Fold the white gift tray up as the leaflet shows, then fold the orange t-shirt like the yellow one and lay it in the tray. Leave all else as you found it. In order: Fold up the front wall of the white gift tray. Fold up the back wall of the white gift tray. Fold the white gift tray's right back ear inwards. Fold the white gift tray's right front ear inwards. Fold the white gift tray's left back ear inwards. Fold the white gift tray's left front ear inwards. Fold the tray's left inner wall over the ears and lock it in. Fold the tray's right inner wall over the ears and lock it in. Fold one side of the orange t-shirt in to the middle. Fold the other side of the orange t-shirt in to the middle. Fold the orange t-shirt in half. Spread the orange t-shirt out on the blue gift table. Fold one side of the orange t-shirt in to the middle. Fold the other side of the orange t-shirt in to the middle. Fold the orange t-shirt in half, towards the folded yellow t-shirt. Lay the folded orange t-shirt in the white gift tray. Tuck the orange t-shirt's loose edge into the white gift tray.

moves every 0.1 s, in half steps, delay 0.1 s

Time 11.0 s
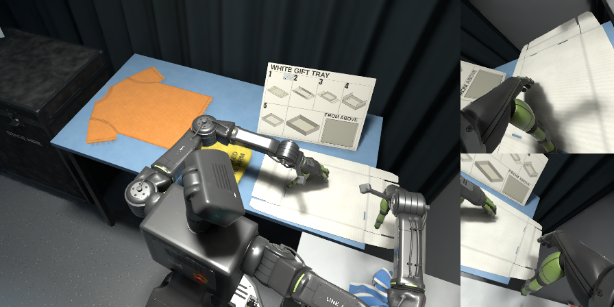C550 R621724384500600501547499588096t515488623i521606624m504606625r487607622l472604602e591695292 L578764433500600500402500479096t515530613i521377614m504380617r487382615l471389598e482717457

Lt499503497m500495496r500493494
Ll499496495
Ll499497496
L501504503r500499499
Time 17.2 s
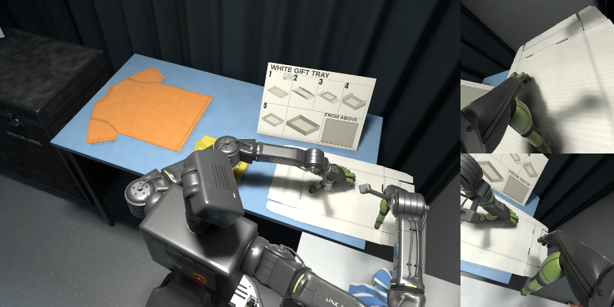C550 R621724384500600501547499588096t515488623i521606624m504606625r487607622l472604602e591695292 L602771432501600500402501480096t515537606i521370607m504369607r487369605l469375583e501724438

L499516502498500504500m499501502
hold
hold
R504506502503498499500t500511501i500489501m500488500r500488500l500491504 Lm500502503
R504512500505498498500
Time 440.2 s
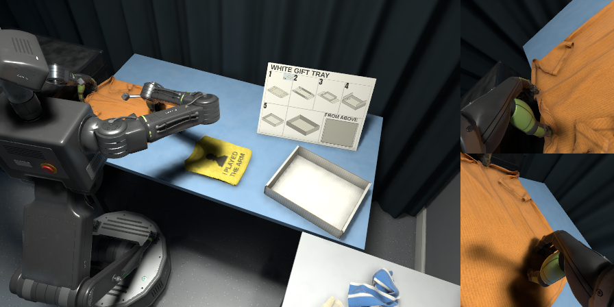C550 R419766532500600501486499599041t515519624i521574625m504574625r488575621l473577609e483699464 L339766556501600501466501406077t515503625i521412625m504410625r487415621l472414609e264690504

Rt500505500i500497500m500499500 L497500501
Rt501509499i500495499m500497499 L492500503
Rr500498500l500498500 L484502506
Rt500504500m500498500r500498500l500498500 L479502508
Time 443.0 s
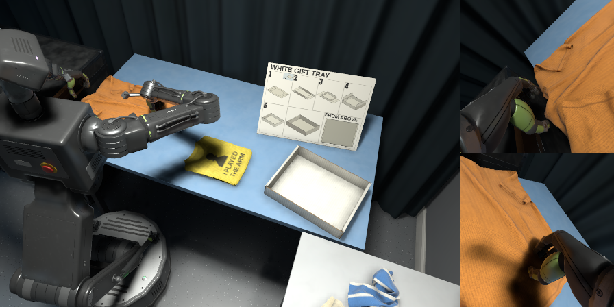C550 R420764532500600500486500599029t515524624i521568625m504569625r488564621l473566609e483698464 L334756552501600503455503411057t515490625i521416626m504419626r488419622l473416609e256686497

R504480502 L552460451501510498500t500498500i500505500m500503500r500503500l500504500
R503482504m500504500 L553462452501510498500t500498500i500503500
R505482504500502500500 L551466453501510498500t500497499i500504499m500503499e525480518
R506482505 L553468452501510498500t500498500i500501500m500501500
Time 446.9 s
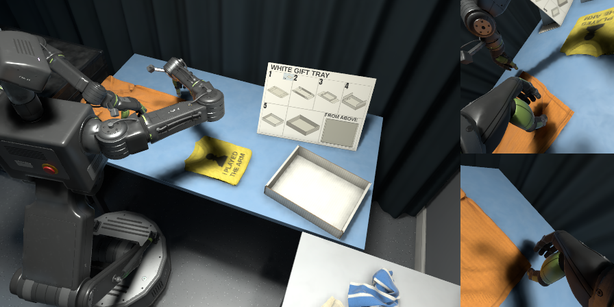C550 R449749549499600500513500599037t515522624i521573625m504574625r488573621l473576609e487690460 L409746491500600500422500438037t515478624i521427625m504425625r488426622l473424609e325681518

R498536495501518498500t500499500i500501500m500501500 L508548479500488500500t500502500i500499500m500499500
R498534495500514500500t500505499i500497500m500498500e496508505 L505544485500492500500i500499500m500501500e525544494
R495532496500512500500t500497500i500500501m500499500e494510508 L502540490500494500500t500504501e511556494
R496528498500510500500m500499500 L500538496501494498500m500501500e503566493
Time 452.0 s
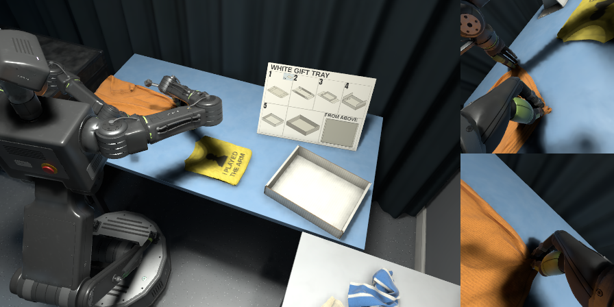C550 R447766543500600500530500596000t515539625i523552626m503551626r488547622l473549609e485697461 L415767490500600500429500430000t513464625i522452625m504451625r488453622l473451610e333705514

Lt507461480
hold
hold
R499500497 L497500501e498506499
R501496498 L497496501502500501500e496514498
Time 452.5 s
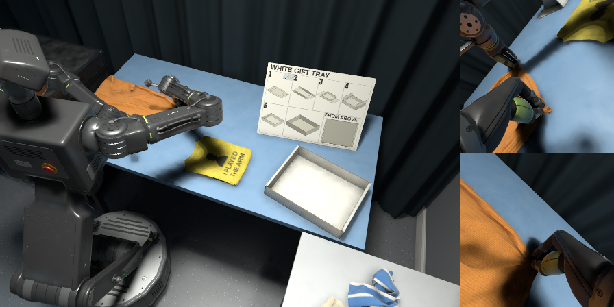C550 R447766543500600501530500596000t514539625i522552626m502551626r488547622l473549609e485697461 L415767490500600500429500430000t513463625i522452625m504451625r488453622l473451610e333705514

R501490498 L500490500502502501500m501510495e497516496
R501484498 L504484497t507461480m501511495e496512498
R503484499500498500500 L504482495501504498500m500512494e499510497
R504488500500496500500 L507486494501506498500e502510496
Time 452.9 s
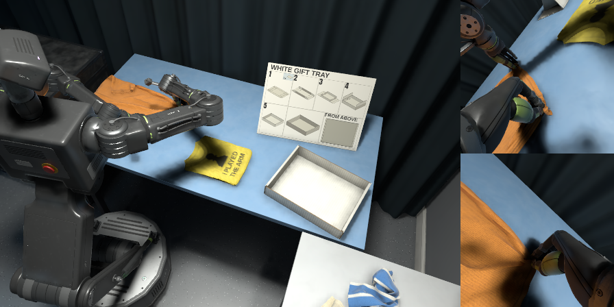C550 R447764543500600500529500596000t514540625i522552626m502551626r488547622l473549609e486696460 L416765490499600500428500431000t513462625i522453625m508449627r488453622l473451610e332708514

R509490500500496500500 L511490494501506498500e505514494
R513492500500494500500 L517494492501506498500e511518490
R520494500500492500500 L525496490503508499500e515526487
R522494499500492500500 L530496488504510497500e517532483
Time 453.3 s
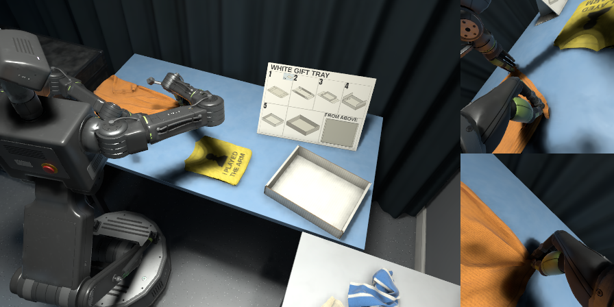C550 R450762543500600500525500597000t514540625i522552626m502551626r488547622l473549609e487695459 L419763489501600501424501435000t513461624i522454624m508448627r488453622l473451610e333711512

R527496499500492500500 L535496486503510495500e518534480
R527496499500490500500 L538496485503510495500e522532477
R527496499500490500500 L537498487504510495500e525520481
R528498498500490500500 L538498485504510495500e526508486
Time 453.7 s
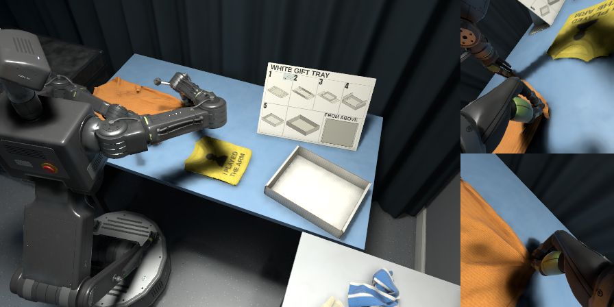C550 R456762543500600500519500598000t514540625i522552626m502551626r488547622l473549609e489694456 L428763486503600503419504441000t513461624i521454624m508448627r488453622l473451610e337718508

R526498497500490500500 L535498486503510495500
R524496496500492500500 L533498487503508495500
R521496497500492500500 L530498488505508494500
R521498497502492501500 L530498488505508494500e519516483
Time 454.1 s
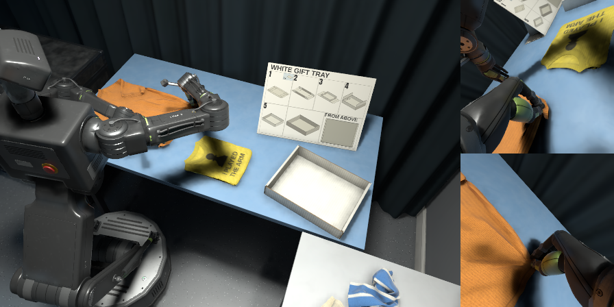C550 R462762543500600499512501599000t514540625i522552626m502551626r488547622l473549609e490693452 L436763483507600505416509447000t512460624i521454624m508448627r488453622l473451610e343718506

R520500496500492500500 L530500488503506493500e516530476
R520500496501490498500 L531500486503506493500e517522477
R520498496501490498500 L530498488503506493500e519508483
R520500496500492500500 L527500489503506495500e518504486
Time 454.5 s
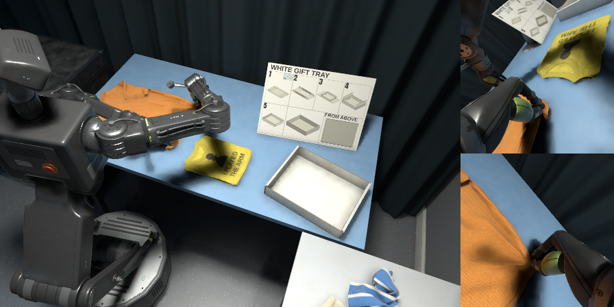C550 R467762543500600500505500600000t514540625i522552626m502551626r488547622l473549609e492693450 L443763481512599508414514452000t512460624i521454624m508448627r488453622l473451610e347722501

R514500498500494500500 L520500490503504495500e513502491
R506498496500496500500 L511500494502502496500
R502498496
L499498497
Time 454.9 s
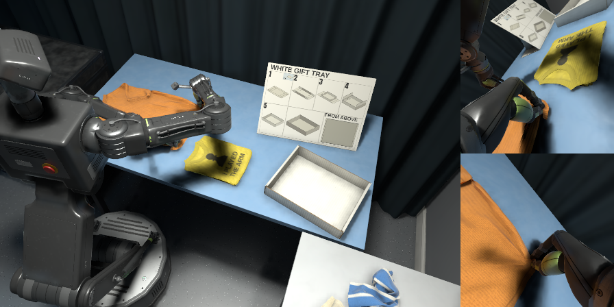C550 R470763542500600500501500600000t514540625i522552626m502551626r488547622l473549609e492693448 L448764480515599508413517454000t512460624i521454624m508447627r488453622l473451610e350723499

hold
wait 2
L497494501
R496496498 L498490504
L500484509
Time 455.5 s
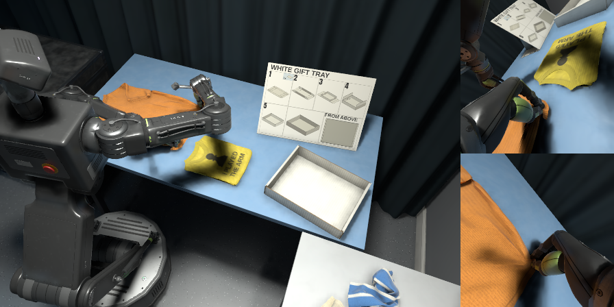C550 R470763542500600500501500600000t514540625i522552626m502551626r488547622l473549609e492693448 L448763480515599508413517454000t512460624i521454624m508447627r488453622l473451610e350722499

L503478512
L506480516
L507486519
L507490523
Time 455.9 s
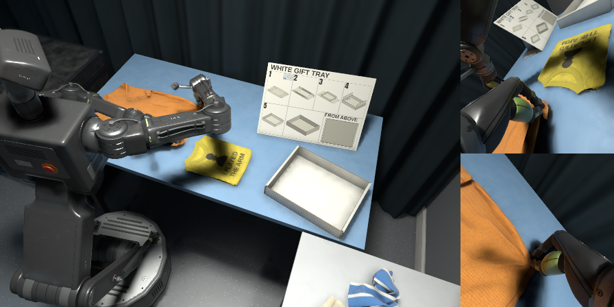C550 R470763542500600500501500600000t514540625i522552626m502551626r488547622l473549609e492693448 L449760482515599508413517454000t512460624i521454624m508447627r488453622l473451610e350720501

L506490525
L507494523
L507498523
L506502520
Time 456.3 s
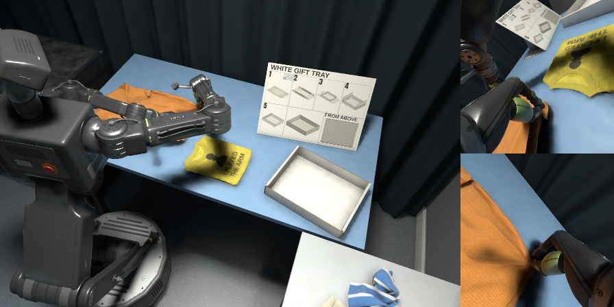C550 R470763542500600500501500600000t514540625i522552626m502551626r488547622l473549609e492693448 L451759488515599508413517454000t512460624i521454624m508447627r488453622l473451610e350718502

L505510518
L504516515500500500500e503510493
L503520512499500502500e503512493
L502516510
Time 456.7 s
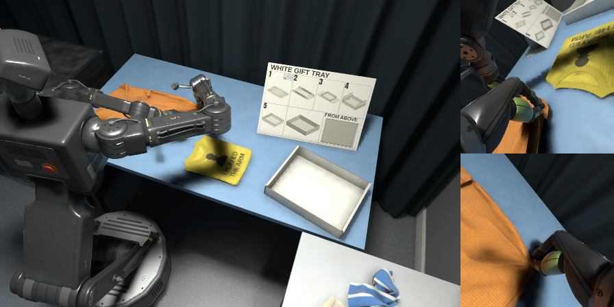C550 R470763542500600500501500600000t514540625i522552626m502551626r488547622l473549609e492693448 L453761492515599508413517454000t512460624i521454624m508447627r488453622l473451610e350718501

L500510504
L497504501
hold
L498498499
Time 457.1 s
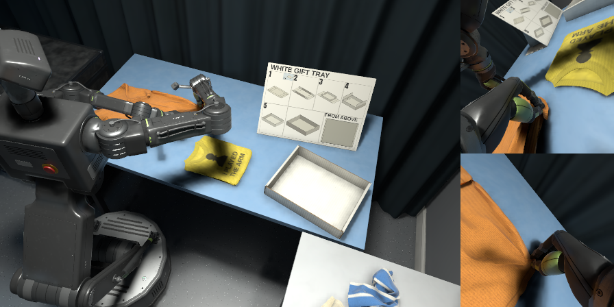C550 R470763542500600500501500600000t514540625i522552626m502551626r488547622l473549609e492693448 L453764494514599508413516454000t512460624i521454624m508447627r488453622l473451610e350720501

hold
hold
R498498499 L496496494
R498498499500502500500 L494494489
R496498498500504500500 L491494481499498502500
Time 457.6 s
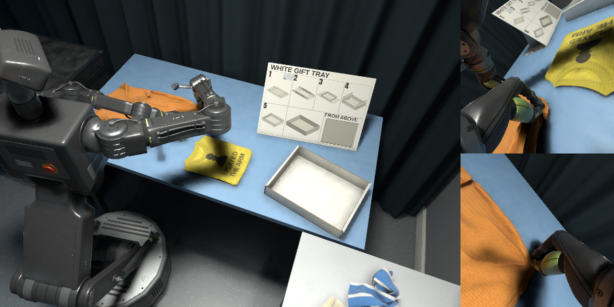C550 R470763542500600500501500600000t514540625i522552626m502551626r488547622l473549609e492693448 L453764493514599508413516454000t512460624i521454624m508447627r488453622l473451610e350720501

R496498498500504500500 L488492474
R496500498500506500500 L488492468499498502500
R499500497500506500500 L486496469
R499500497500506500500 L487498467499498502500
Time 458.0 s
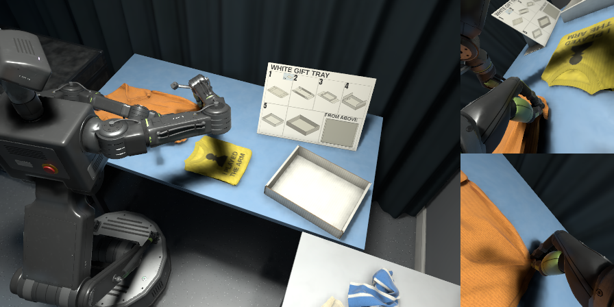C550 R470763542500600500505500600000t514540625i522552626m502551626r488547622l473549609e492693448 L451763488513599507413515453000t512460624i521454624m508447627r488453622l473451610e351720501

R498500499500506500500 L488502470498498504500
R496500500501506498500 L489504471498498504500
R498500499501506498500 L489506471498498504500e506512487
R498500499500504500500 L490506478498500504500
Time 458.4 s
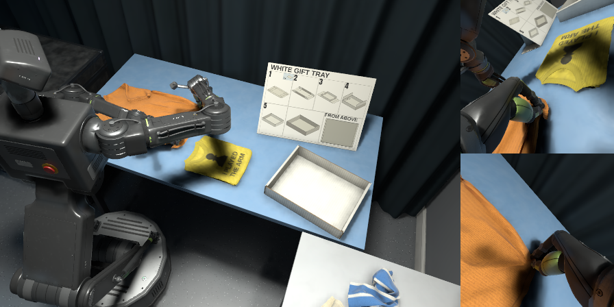C550 R470764542500600500510500600000t514540625i522552626m502551626r488547622l473549609e492694449 L449764481510599507414512451000t512460624i521454624m508447627r488453622l473451610e352721499

L493504486
hold
hold
hold
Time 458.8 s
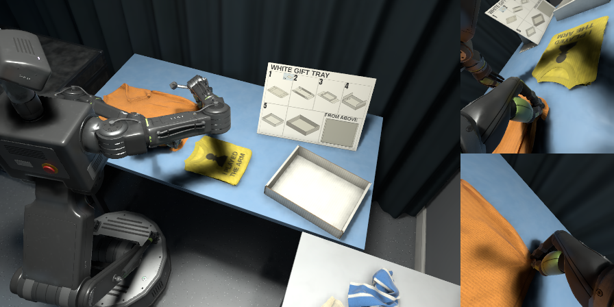C550 R470764542500600500511500599000t514540625i522552626m502551626r488547622l473549609e492694449 L448765479509599506413511451000t512460624i521454624m508447627r488453622l473451610e352722498

R499496502 L495498496t507465481
R500496504t504527487i498485493m502495496r499506501l498505501 L494498495t506475488i498509496m497509495r499494500l498495500
R497496505t502503497i499504499m501510500r499513501l498515501 L492498494t503499498i500488502m496493498r499485501l497482501
R497498505t501483500i499517500m501522501r500521500l500522500 L492498494t503519501i500479502m497485499r499476501l498475500
R499498506t501478501i499521500m501517500r500522500l501519499 L494498495t504522501i500473502m498480499r500482500l501480499
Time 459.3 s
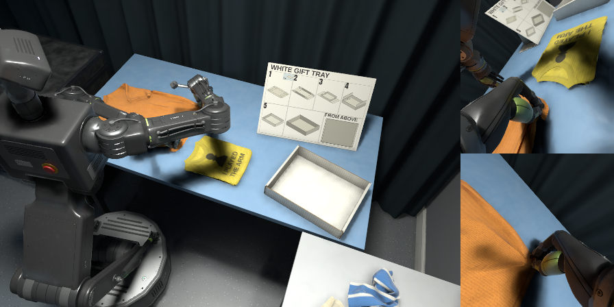C550 R470764543500600500511500599000t514541624i523553626m503554625r487553622l471555610e491694450 L447765478509599506413511451000t511460624i521453625m505446626r487447622l471445610e352722498

R500498504t500479501i499518499m501513499r501513499l501509499 L494498495t502520501i500479499m499484500r501492499l502490499
R500496504t500491500i499508499r501506499l501506499 L492498494t500508500i500489499r501494499l502495499
R497496505t500498500i499501500m500502500 L492498494i500497499m500498500
R497496505r500501500 L492498494
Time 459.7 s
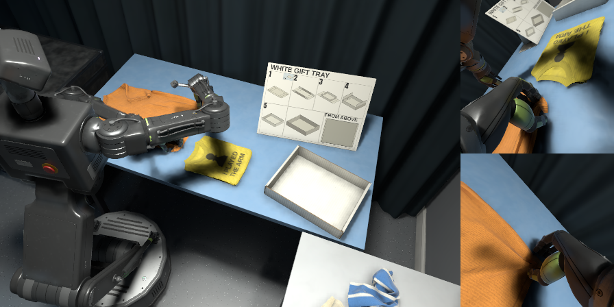C550 R471764545500600500511500599039t515520624i521574625m504573625r488573622l472573609e491694451 L446765477509599506413511451040t515481625i521426626m504426625r487429622l472425609e351723498

R500496504t500501500i500499500 L494498495t500499500
R500498504 L494498495r500499500
R499498506 L492498494
R497498505 L492498494
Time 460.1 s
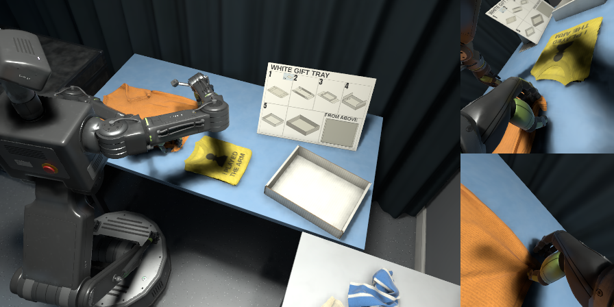C550 R471764546500600500511500599038t515520624i521573625m504573625r488574621l473576609e490694452 L445765476509599506413511451040t515481625i521426625m504426625r487426622l473423609e351723499

R497496505 L494498495
R498496504 L495498497
L495498497
hold
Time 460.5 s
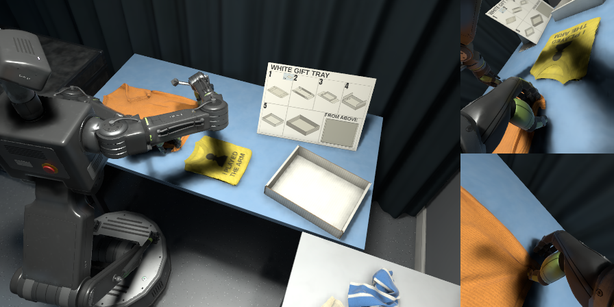C550 R471764548500600500511500599038t515520624i521573625m504573625r488574621l473576609e490694453 L444765476509599506413511451040t515481625i521426625m504426625r487425622l473423609e350723499

hold
hold
R498490499 L498490499500498500500
R498482499 L498480499
R499468497 L496466498
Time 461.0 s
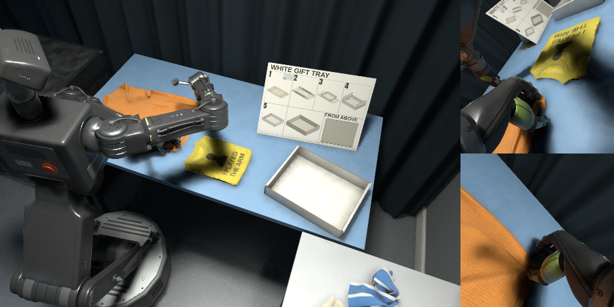C550 R471764548500600500511500599038t515520624i521573625m504573625r488574621l473576609e490694453 L443764475509599506414511451040t515481625i521426625m504426625r487425622l473423609e350723499

R499460497 L494456499500498500500
R499458497500498500500 L492454503500494500500
R497462496 L489460504500494500500e503490504
R494466493500496500500 L481464509500494500500e494492508
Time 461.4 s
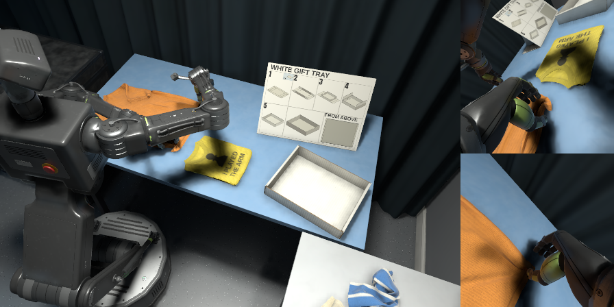C550 R472756548500600500510500599038t515520624i521573625m504573625r488574621l473576609e491692452 L443756476509599506415510449040t515481625i521426625m504426625r487425622l473423609e351719500

R495470487500492500500 L468470516500490500500e486478520
R492474479498490499500 L453472524499488502500e477464531
R489476473500490500500 L441472532498486504500e464468534
R486476465500488500500 L431474538496484503500e456460537
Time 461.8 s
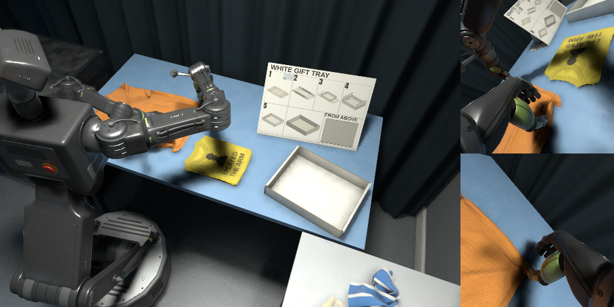C550 R471750545500600500505500600038t515520624i521573625m504573625r488574621l473576609e492689449 L436750479508600506419510443040t515481625i521426625m504426625r487425622l473423609e348714505

R484480459500486500500 L424478539496482503500e447464537
R483482457500484500500 L421480542498482504500e442462535
R483486452500484500500 L422484543498482504500e439460531
R483490452500486500500 L429490539498484504500
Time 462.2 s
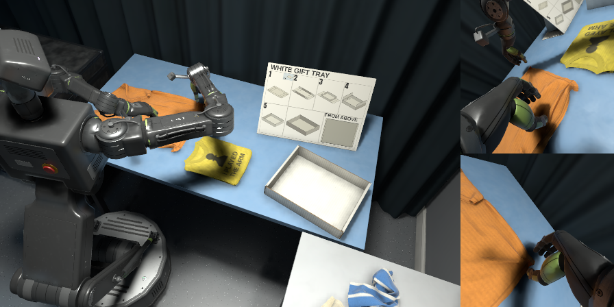C550 R468746537500600500495500600038t515520624i521573625m504573625r488574621l473576609e495688441 L420745488505600505427507432040t515481625i521426625m504426625r487425622l473423609e336707513

R483494452499486502500 L434494537496484503500
R481496451499484502500 L439496536497484501500
R478496448500484500500 L442498535499484502500
R474498442498486499500 L443498533498486504500
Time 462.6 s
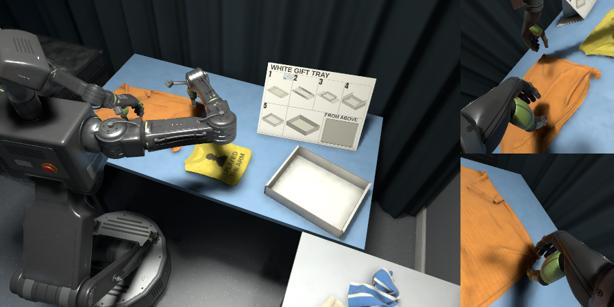C550 R464745526500600500483500599038t515520624i521573625m504573625r488574621l473576609e497688432 L406744497503600504436505424040t515481625i521426625m504426625r487425622l473423609e322703517

R474498437498486499500 L444498531498486504500
R472500432500484500500 L444498531499486502500
R471500431499482502500 L445498532497486501500
R468502427499482502500 L445500532497486501500
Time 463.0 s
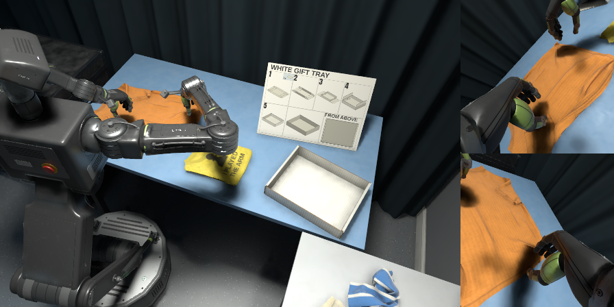C550 R459745513501600500472500596038t515520624i521573625m504573625r488574621l473576609e498688422 L393744504501600503444503417040t515481625i521426625m504426625r487425622l473423609e310702518

R467502425500484500500 L447500533499486502500e449502496
R466504422500484500500 L449498529499488502500e452504493
R469506426499484502500 L452498526499488502500
R475504444497488501500 L464498521499490502500
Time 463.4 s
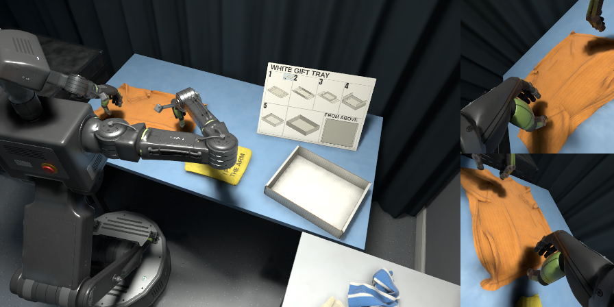C550 R452746497500600501460500592038t515520624i521573625m504573625r488574621l473576609e497688408 L382744511500600501453501412040t515481625i521426625m504426625r487425622l473423609e298702517

R484502464498492499500 L479498512
R491502482 L490498507
R496500494499498502500
hold
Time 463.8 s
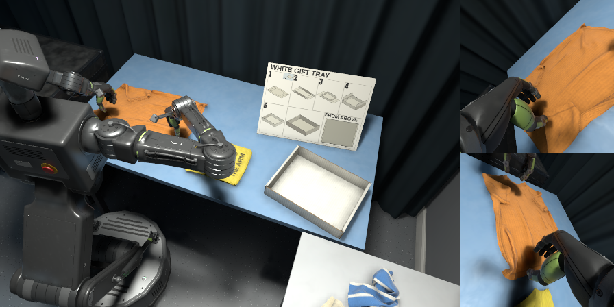C550 R449747488501600500454500589038t515520624i521573625m504573625r488574621l473576609e496687402 L377744514500600501457501410040t515481625i521426625m504426625r487425622l473423609e293702516

hold
R496502494501498498500t500505500i500495500m500495500r500495500l500495500 L495506496t500494500i500505500m500505500r500506500l500506500
R495510487504492497500 L494516493501504498500
R495520478507486494500t500505500i500495500m500495500r500495500l500495500e493506477 L493528490501508498500i500505500m500505500r500505500e494508495
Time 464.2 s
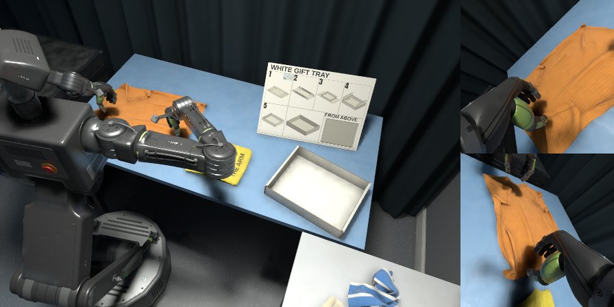C550 R449748487500600500453500588036t515521624i521572625m504572625r488572621l473575609e496687401 L377744514500600501457501410037t515479625i521427625m504427625r487426622l473425609e293702516

R493526472510482493500i500499500m500499500l500497500 L491536487503512499500t500492498i500504499m500502499e480524491
R491528472509482495500t501511498i500495499m500497499 L491538487504512497500t500499500i500501500m500501500e482526487
R494530475506484496500t500503500i500498500m500499500 L492538489504510497500e484522488
R496528480506486496500t500508498i500495499m500496499 L494536493503506499500
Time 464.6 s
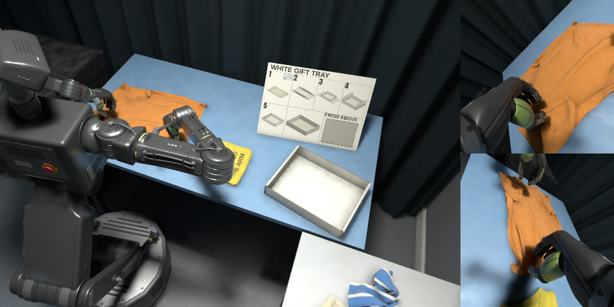C550 R448754482504600506443497582024t516528624i521567625m504568625r488568621l473570609e494687396 L376752512501600502450503413024t515472624i521433625m504432625r487431622l473429609e289706514

R496524485506490496500t499496501i500502501m500500501 L495532496503506499500t500501500
R496522489504492497500 L497528496i500501500
R497518492503492499500m500502500e501504498 L495524496501504498500
R497518492503494499500e501504498 L496520498
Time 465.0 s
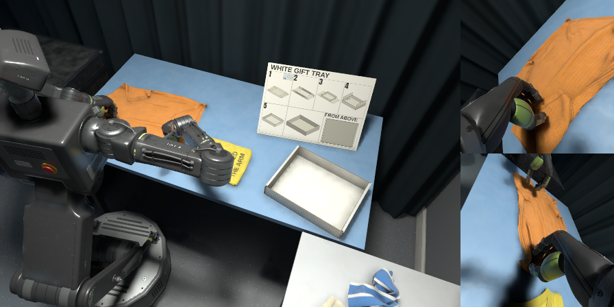C550 R448760479506599510436496576022t515529624i521566626m504566626r488568621l473569609e494687395 L375759511502600504447504416027t515474624i521432625m504432625r487431622l473429609e287710512

R498514495t500499500e502502501 L496518498
R497508496e503500504 L498512499
R498504499500498500500e503500504 L497506501
Re502500501
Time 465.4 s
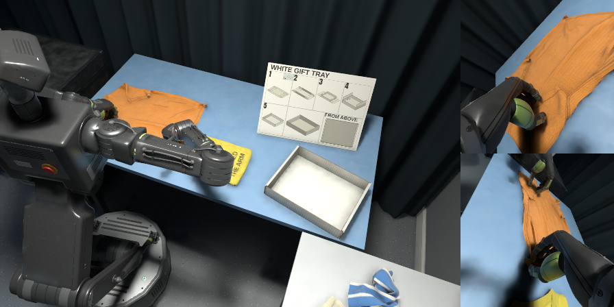C550 R447763478506599512434495575025t515527624i521567626m504567625r488568621l473569609e494687395 L375763511502600504446505416027t515474624i521433625m504432625r487431622l473429609e286713511

L498500499
hold
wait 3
R496500498 L498500499
R496502498 L497502496
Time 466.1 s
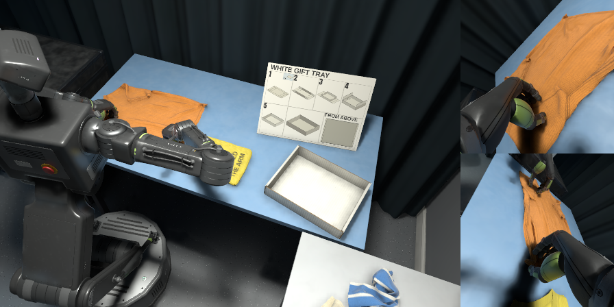C550 R447763478506599512433495574025t515527624i521567626m504567625r488568621l473569609e494687395 L375764511502600504446505416027t515474624i521433625m504432625r487431622l473429609e286713511

R498504499 L497504496
L498504499
R498502499 L498506499
R498502499 L498506499
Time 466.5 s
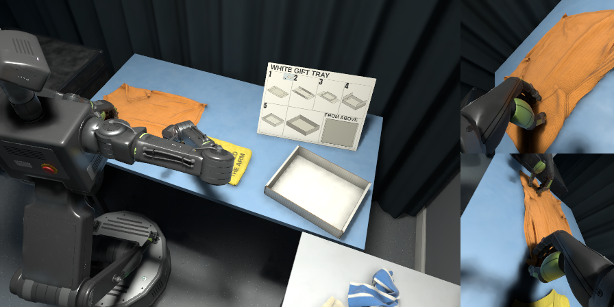C550 R447764478506599512433495574025t515527624i521567626m504567625r488568621l473569609e494687395 L375765511502600504446505416027t515474624i521433625m504432625r487431622l473429609e286713511

R497502501 L497504501
R497502501 L497504501
L498504499
R500502500 L498504499
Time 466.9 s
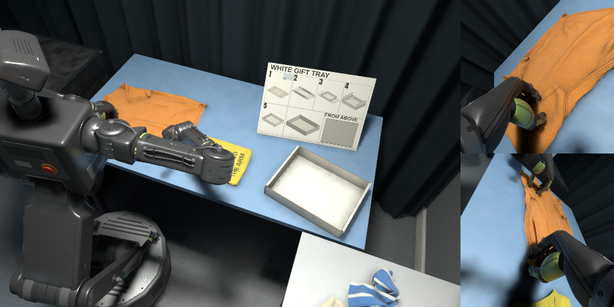C550 R447765478506599512433495574025t515527624i521567626m504567625r488568621l473569609e494688396 L375766511502600504446505416027t515474624i521433625m504432625r487431622l473429609e286714510

L498506499
R499502502i500500499
R497502501 L497504501
hold
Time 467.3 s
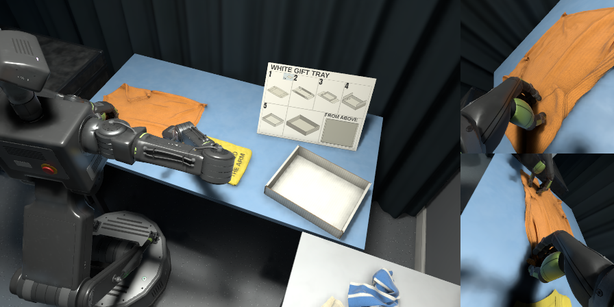C550 R447766478506599512433495574025t515527624i521567625m504567625r488568621l473569609e494688396 L375766510502600504446505416027t514474624i521433625m504432625r487431622l473429609e286714510

Ri501500500m500499501 Li500499500
R500500500 Lt501501500
Lm501501500
hold
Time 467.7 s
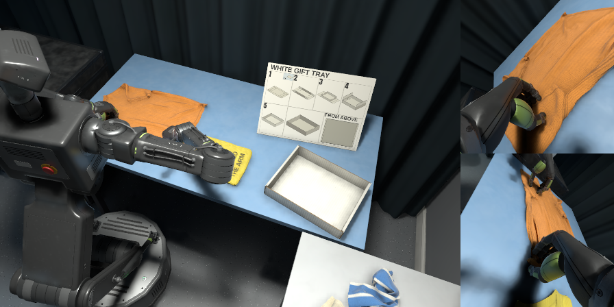C550 R447766478506599512433495574024t515527624i522566625m504567626r488568621l473569609e494688396 L375766511502600504446505416027t515474624i521432625m504432625r487431622l473429609e286714510

hold
R497500501t500505500i499497501m500494500r500495500l500495500 Lt500496501i500505500m500505500r500506500l500505500
R496500503 L499504502
R496502505t500505500i500496500m500494499r500495500l500495500 L500504504t500496500i500505500m499505500r500506500l500505500
R495502506t500505500i500494500m500493499r500495500l500495500 L501504507t500494500i500505500m499505500r500506500l500504500
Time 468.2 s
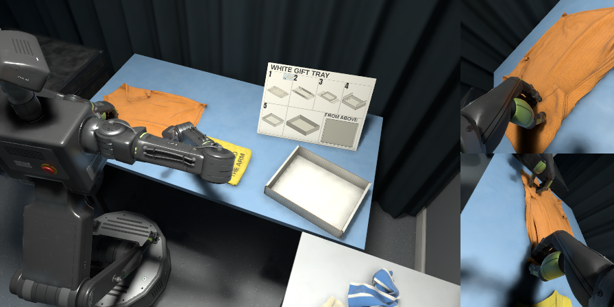C550 R447766479506599512433495574017t515531624i521564626m504562626r488563622l473565609e495688397 L375766511502600504446505416021t514472625i521436625m504437625r487436622l473433609e286714510

R495502506i500494500r500495500l500495500 L501504507t501494500i500505500m500505500r500506500l500504500
R496502505t500505500i500495500m500495500r500495500l500495500 L501504507t501495500i500506500m500505500r500506500l500504500
R496502505t500505500i500494500m500495500r500495500l500495500 L502504505t501494500i500506500m500505500r500506500l500504500
R496504505t500505500i500494500m500495500r500495500l500495500 L502504505t500494500i500506500m500506500r500506500l499504500
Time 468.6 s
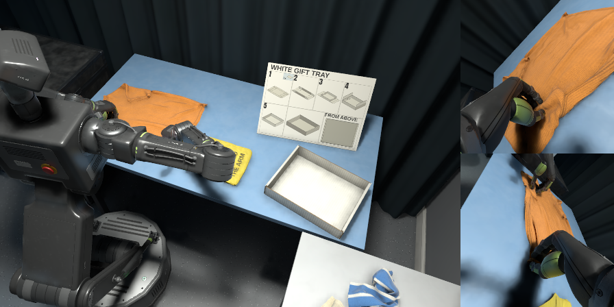C550 R446766480505599512433495574006t515536625i521557626m504555625r488557622l473559609e495688399 L376766512502600504446505416010t515467625i521442626m504442626r487444622l473438609e287714511

R496504503t500506500i500494500m500495500r500495500l500495500 L502504505t500494500i500506500m500506500r500506499l499504500
R497504501t500508499i500494499m500494500r500495500l500495500 L502504505t500492499i500507499m500506499r500506499l500504500
Rt501508498m500498499r500494500l500494500 L502504505t501497499i500508498m500507499r500505500l500505500
R500502500t503523492i499488496m501494497r500495500 Lt501491498i500505499m500503499l500508500
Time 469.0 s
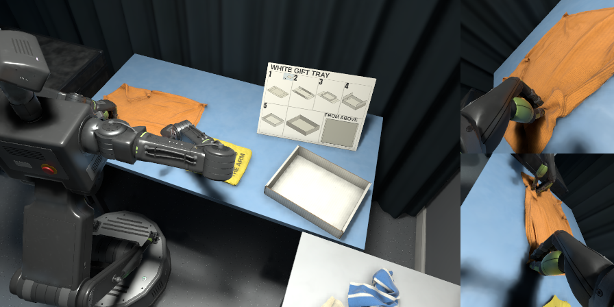C550 R445766480506599512433495574001t514536626i521552626m504551627r488551622l473553609e495688400 L376766513502600504446505416002t514464626i521447626m504448626r487451621l472443609e287714511

Rt505536484i498482492m501490495 Lt503476492i499512496m501506497l500507500
Rt506542478i497478489m501488493 L497504501t505463484i498518492m501508495
Lt506458478i497521489m501511493
Lt506458478i497522489
